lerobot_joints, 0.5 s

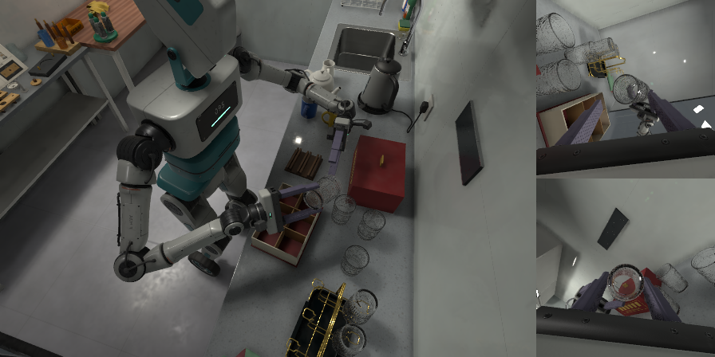R joints 18 47 -36 126 -141 16 68, 506 -52 255, 67 74 -2, 38 -37 -85, 68. L joints 33 47 -33 96 -51 55 13, 504 94 234, 19 -97 -14, -6 -15 99, 97. Torso joints 377. Base. Camera 611 -519 1000, -29 50 -81, 87 48 -1
{"right_j1.pos": 18.2, "right_j2.pos": 46.9, "right_j3.pos": -35.6, "right_j4.pos": 125.5, "right_j5.pos": -140.5, "right_j6.pos": 16.3, "right_j7.pos": 68.4, "right_grip.pos": 53, "left_j1.pos": 32.8, "left_j2.pos": 47.5, "left_j3.pos": -32.7, "left_j4.pos": 95.9, "left_j5.pos": -51.2, "left_j6.pos": 55.5, "left_j7.pos": 13.4, "left_grip.pos": 76, "t1.pos": 376.9, "forward.pos": 0.0, "left.pos": 0.0, "turn_left.pos": 0.0}

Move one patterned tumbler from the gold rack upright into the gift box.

{"right_j1.pos": 5.8, "right_j2.pos": 33.2, "right_j3.pos": -36.0, "right_j4.pos": 120.7, "right_j5.pos": -146.9, "right_j6.pos": -0.4, "right_j7.pos": 63.7, "right_grip.pos": 47, "left_j1.pos": 29.7, "left_j2.pos": 43.8, "left_j3.pos": -27.5, "left_j4.pos": 87.8, "left_j5.pos": -42.3, "left_j6.pos": 62.3, "left_j7.pos": 5.0, "left_grip.pos": 76, "t1.pos": 377.0, "forward.pos": 0.0, "left.pos": 0.0, "turn_left.pos": 0.0}
